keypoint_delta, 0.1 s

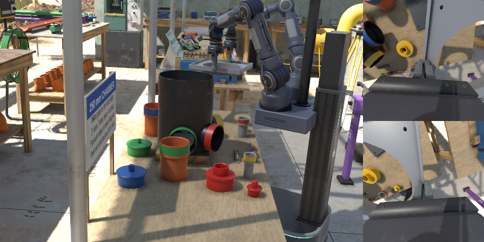R 303 418 2565, 1 100 0, 39 0 92, 6. L 194 416 2303, 0 100 -1, 39 1 92, 6. Base. Camera 1420, 1 30 95, 100 -4 0

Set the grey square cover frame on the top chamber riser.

R499452487502500508500500497 L485452493499500497501500508 B500500500
